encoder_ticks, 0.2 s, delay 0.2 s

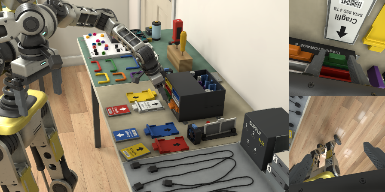R joints 11 115 16 118 -54 100 -131, 290 -349 413, 0 0 -100, -29 -96 0, 110. L joints 44 64 -66 103 -135 69 74, 459 363 60, 33 19 -92, -49 87 0, 48. Torso joints 473. Base. Camera 744 -1128 931, -21 84 -50, 97 24 1
2174,3362,2226,3396,1430,3182,563,110,2544,2772,1300,3223,508,2838,2891,48,473,0,0,2048

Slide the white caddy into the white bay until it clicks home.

2175,3361,2225,3396,1430,3183,563,110,2535,2782,1300,3253,497,2845,2913,48,473,0,0,2048
